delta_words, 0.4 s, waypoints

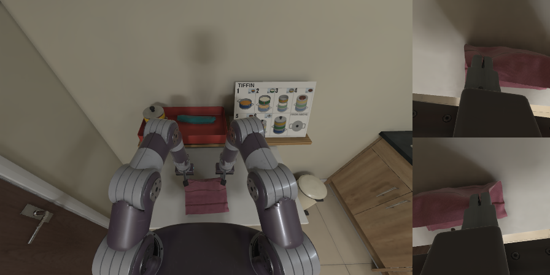R 95 819 436, -3 99 13, 100 3 1, 2. L -111 819 431, 2 99 12, 100 -2 0, 2. Base. Head 0 48. Camera 1013, 0 74 67, 100 0 0

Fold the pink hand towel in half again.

R down 36 away 21 tipaway 2 close 2 L down 36 away 21 tipaway 2 close 2 B500500500
